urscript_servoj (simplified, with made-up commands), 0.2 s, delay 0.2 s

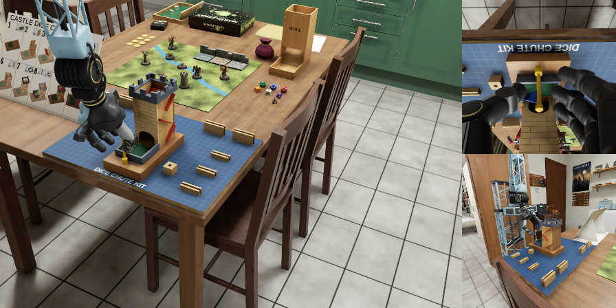R joints 28 28 -2 144 -39 -17 -71, 494 -191 131, 39 -2 -92, 15 99 4, 36, tips 0 -31 176, 30 34 178, 0 28 178, -30 34 178. Torso joints 540. Base. Camera -424 -832 855, 78 27 -57, 35 -93 5
servoj([0.4820, 0.4972, -0.0343, 2.5204, -0.6753, -0.2992, -1.2361])
rq_move(195)
set_thumb([0.000, -0.031, 0.176])
set_index([0.030, 0.034, 0.178])
set_middle([0.000, 0.028, 0.178])
set_ring([-0.030, 0.034, 0.178])
set_torso([0.540])
set_base([0.000, 0.000, 0.0000])

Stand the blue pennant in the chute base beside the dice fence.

servoj([0.6458, 0.4371, 0.1665, 2.4894, -0.8039, -0.0962, -1.1062])
set_index([0.030, 0.030, 0.178])
set_ring([-0.030, 0.030, 0.178])
set_base([0.000, 0.000, 0.0001])
